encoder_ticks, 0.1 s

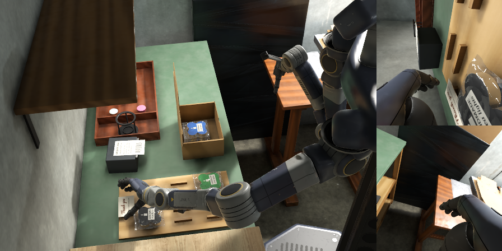R joints 42 -2 -13 139 -28 -106 45, 279 -398 163, 17 0 -99, 7 -100 2, 96, tips 15 -12 123, 21 106 124, 4 106 125, -13 107 122, -28 104 102. L joints 32 76 -124 52 58 6 -21, 720 213 50, 71 23 -66, -35 94 -5, 96, tips 15 12 123, 21 -103 125, 4 -106 125, -13 -107 122, -28 -104 102. Torso joints 608. Base. Camera 253 1030 1250, 20 -70 -69, -97 -23 -4
2526,2026,1894,3632,1729,846,2562,96,15,-12,123,21,106,124,4,106,125,-13,107,122,-28,104,102,2417,2915,643,2645,2710,2120,1812,96,15,12,123,21,-103,125,4,-106,125,-13,-107,122,-28,-104,102,608,0,0,2048

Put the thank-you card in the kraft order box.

2527,2025,1895,3632,1730,846,2561,96,15,-12,123,21,106,124,4,106,125,-13,107,122,-28,104,102,2383,2897,610,2583,2708,2158,1843,96,15,12,123,21,-105,124,4,-106,125,-13,-106,122,-28,-104,103,609,0,0,2048
